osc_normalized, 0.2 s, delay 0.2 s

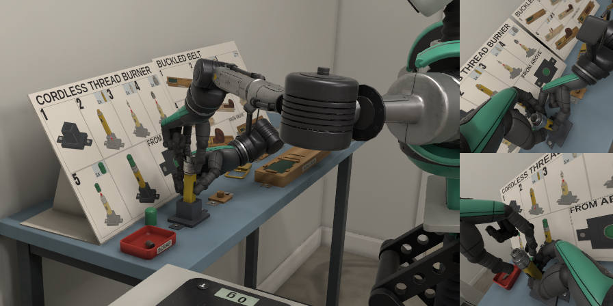R 523 133 67, 2 90 -44, 100 -3 -1, 15, tips 14 32 124, 24 61 125, 5 61 125, -10 43 56, -22 42 51. L 521 137 122, 0 0 -100, -79 61 0, 32, tips 15 -24 124, 24 -71 126, 7 -70 125, -10 -41 62, -22 -40 56. Camera 92 1262 530, 28 -91 -31, -95 -31 3

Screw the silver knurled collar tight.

[0.000, 0.000, 0.000, 0.000, 0.000, 0.000, 0.99, 0.000, 0.000, 0.000, 0.000, 0.000, 0.000, 0.000, 0.000, 0.000, 0.000, 0.000, 0.000, 0.000, 0.000, 0.000, 0.001, 0.001, -0.003, -0.002, -0.004, 0.642, 0.33, 0.000, 0.000, 0.000, 0.000, 0.000, 0.000, 0.000, 0.000, 0.000, 0.000, 0.000, 0.008, 0.001, 0.001, 0.010]
